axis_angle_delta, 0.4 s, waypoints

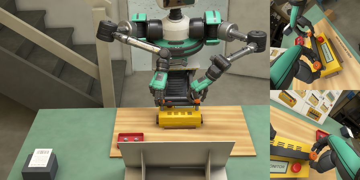R 534 -82 132, 0 0 -100, 94 -34 0, 26, tips 13 26 124, 24 69 125, 5 66 124, -10 43 56, -22 42 51. L 537 88 133, 0 1 -100, -11 99 1, 27, tips 13 -26 123, 24 -67 124, 6 -68 125, -10 -43 56, -22 -42 51. Base. Camera 2077 -64 1151, -85 -8 -53, -6 100 -6

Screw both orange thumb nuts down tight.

right position: 0.1 -0.1 0.1; rotation: 0.01 -0.01 1.00 44.0; gripper: 2.8; thumb: 0.1 -0.1 0.0; index: 0.0 0.0 0.0; middle: 0.1 0.2 0.1; ring: 0.0 -0.2 0.6; little: 0.1 -0.2 0.5
left position: 0.1 0.0 0.1; rotation: -0.01 -0.01 1.00 44.1; gripper: 2.7; thumb: 0.0 0.1 0.0; index: -0.1 0.0 0.0; middle: 0.0 0.1 0.0; ring: 0.0 0.0 0.0; little: 0.0 0.0 0.0
base: 0.0 0.0 0.0
